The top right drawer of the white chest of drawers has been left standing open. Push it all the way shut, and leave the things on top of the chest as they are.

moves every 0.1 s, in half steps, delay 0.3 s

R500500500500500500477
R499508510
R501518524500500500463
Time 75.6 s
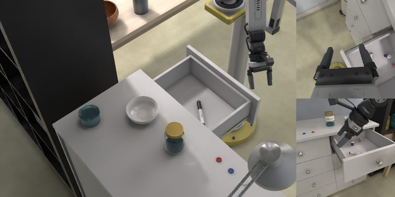C551 R588815510510577436406486469068

R502532540
R501544552502500500476
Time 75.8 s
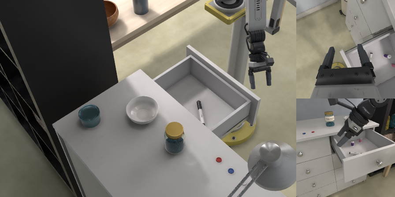C551 R588815510510576436406486469049

R498554564
R494562572
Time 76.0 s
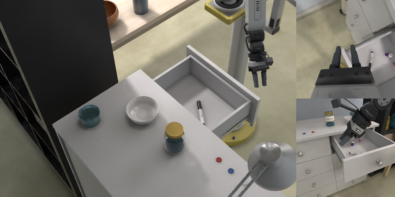C551 R588818513510576436406486469022

R489568576500502500500
R485570575498504500500
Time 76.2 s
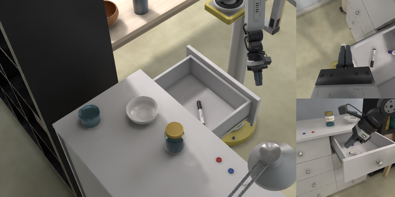C551 R588824521510577437406486469000

R480568569496506502500
R476564561494506504500
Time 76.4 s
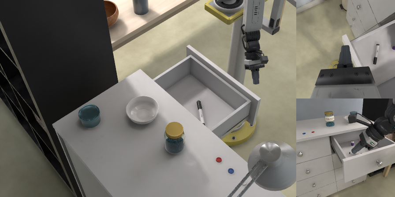C551 R587830527510577437406486469000

R475554547492506504500
R476542531490506501500
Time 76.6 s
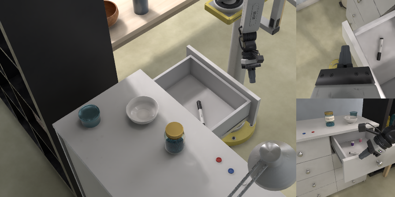C551 R585837535509576436405486471000

R479526513488506501500
R484514499490506501500
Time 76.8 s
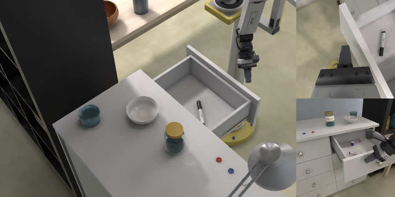C551 R583844541506575434405484473000

hold
R498500498498502500500
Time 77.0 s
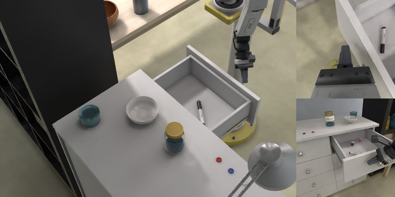C551 R580848544504572431405483476000

R500500500
hold
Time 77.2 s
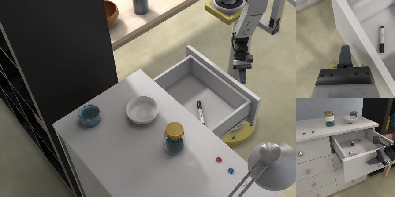C551 R579849543502570428404481479000

hold
R496500498
R488502493500498500500
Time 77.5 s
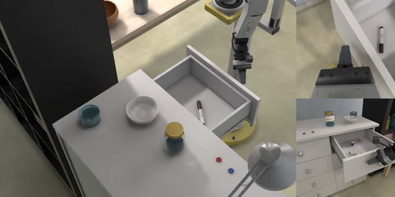C551 R579849543502569428404481479000

R481502487
R477502483500502500500
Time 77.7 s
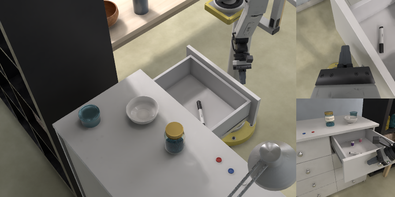C551 R579849543502569428404481479000

R471500474498506500500
R464500468496508500500
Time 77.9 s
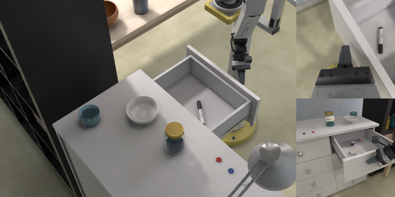C551 R577849542503569428404481478000

R450500459494510500500
R445500453494512500500
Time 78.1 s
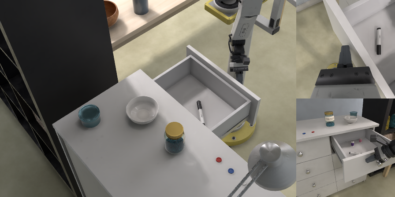C551 R575849541502569428404481479000

R437500448492516500500
R433500444492518502500
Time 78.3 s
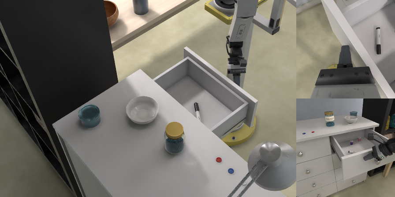C551 R571849537500568427403481482000

R430500440492518502500
R428500440492516502500
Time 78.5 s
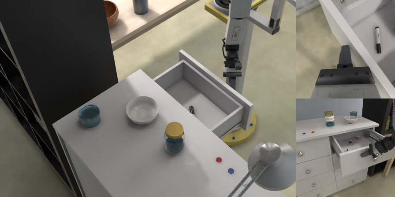C551 R565849532497567426403481487000

R428500440492516502500
R429500442492518502500
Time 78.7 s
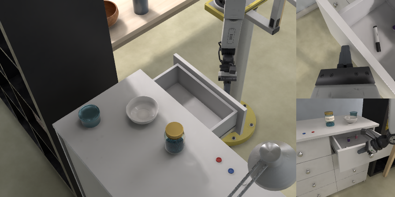C551 R558849526492565424402480494000

R429500442492518502500
R429500442492516502500
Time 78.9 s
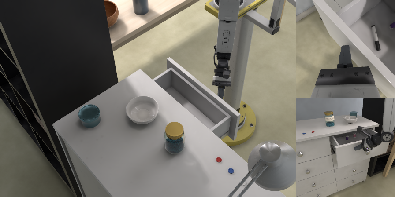C551 R550849520487562423402480500000

R433500446494516502500
R441500452494514502500
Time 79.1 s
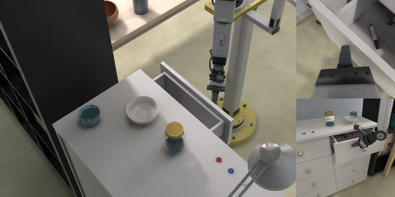C551 R543849514482560422402479507000

R450500461496512502500
R458500467496510502500
